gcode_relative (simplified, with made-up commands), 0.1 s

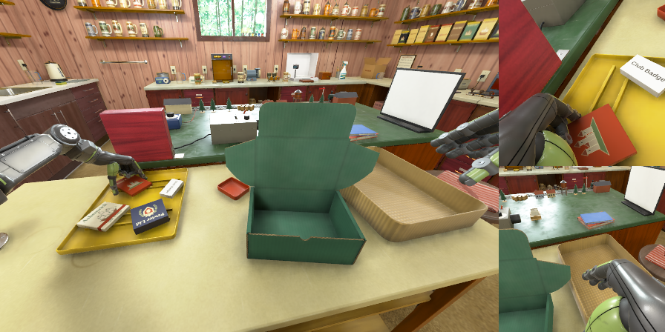R 403 -252 278, 17 54 -83, 95 -31 0, 96, tips 15 -12 123, 21 106 124, 4 106 125, -13 107 122, -28 104 102. L 548 511 24, -11 -18 -98, -94 33 4, 62, tips 15 6 124, 16 -97 126, 6 -43 74, -10 -40 66, -21 -39 59. Base. Head 10 32. Camera 110 16 414, 84 14 -52, 17 -99 0

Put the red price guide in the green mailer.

T2 G91 G1 X0.0 Y0.0 Z0.0 A0.0 B0.0 C0.0 S57.0
T2 M100 (thumb) -0.2 -5.7 0.1
T2 M100 (index) 1.0 -2.0 0.0
